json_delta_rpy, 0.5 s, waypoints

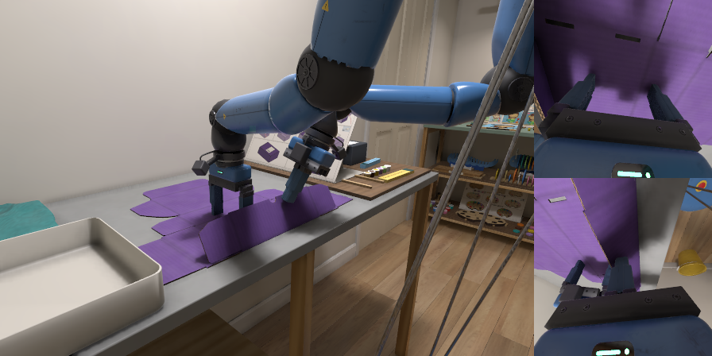R 396 48 70, 23 37 -90, -97 1 -24, 0. L 504 127 15, 0 0 -100, 100 -1 0, 93. Base. Camera -54 569 311, 68 -68 -28, -71 -71 0

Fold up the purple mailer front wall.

{"right": {"position": {"x": -10.9, "y": -16.0, "z": 3.0}, "rotation": {"roll": -0.9, "pitch": 0.0, "yaw": -0.4}}, "left": {"position": {"x": -3.4, "y": 0.9, "z": -8.4}, "rotation": {"roll": 0.0, "pitch": -0.1, "yaw": -0.2}, "grip": 1.00}, "base": {"forward": 0.0, "left": 0.1, "turn_left": 0.0}}
